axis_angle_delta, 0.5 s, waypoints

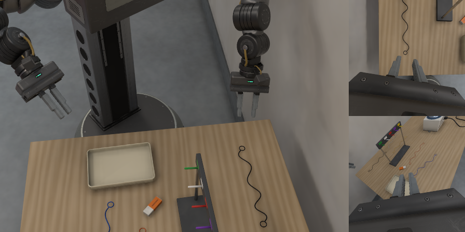R 460 -450 292, 80 12 -58, 14 -99 -2, 12. L 674 22 137, 32 -29 -90, -69 -72 -1, 31. Camera 1206 -696 1123, -51 41 -76, 63 77 0

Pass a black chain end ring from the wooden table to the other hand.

right position: 0.1 -1.2 -3.3; rotation: 0.63 0.77 -0.03 2.3
left position: 2.8 -2.5 -10.6; rotation: -0.07 0.04 1.00 5.9
